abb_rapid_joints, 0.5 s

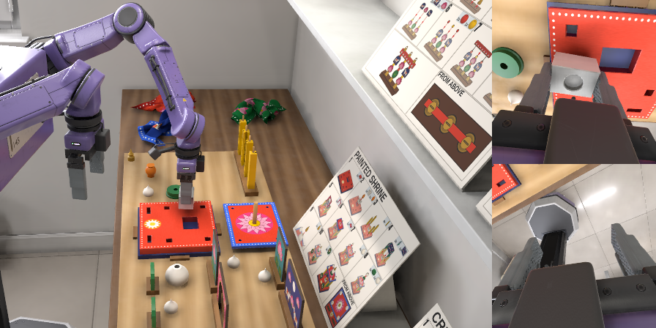R joints 151 67 56 119 -17 -124 91, 390 -277 341, 0 0 -100, 0 -100 0, 94. L joints 121 13 39 91 -36 -62 76, 520 97 92, 0 1 -100, 14 -99 -1, 55. Torso joints 769. Base. Camera 798 -1315 1012, -7 87 -50, 99 12 6
T_ROB_R: MoveAbsJ [151.1,66.6,55.6,118.9,-16.7,-124.3,91.2], vmax, fine, tool0;
T_ROB_R: g_MoveTo 94.0;
T_ROB_L: MoveAbsJ [120.8,13.0,38.5,91.5,-35.8,-61.8,75.8], vmax, fine, tool0;
T_ROB_L: g_MoveTo 55.2;
Set_torso [769.0];
Set_base [0.0,0.0,0.0];

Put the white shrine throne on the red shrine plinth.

T_ROB_R: MoveAbsJ [151.1,66.6,55.7,118.9,-16.5,-124.3,91.3], vmax, fine, tool0;
T_ROB_L: MoveAbsJ [115.9,1.8,40.2,78.4,-29.2,-64.1,82.7], vmax, fine, tool0;
T_ROB_L: g_MoveTo 45.2;
